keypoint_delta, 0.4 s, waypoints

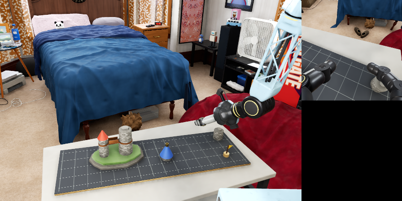R 256 565 944, -44 62 65, 83 0 56, 64, tips 0 -44 176, 30 125 157, 0 42 178, -30 125 157. Camera 706, 1 45 89, 100 -2 0

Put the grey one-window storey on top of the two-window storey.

R557514521538508541569506498t500499500i500500500m500500500r500500500
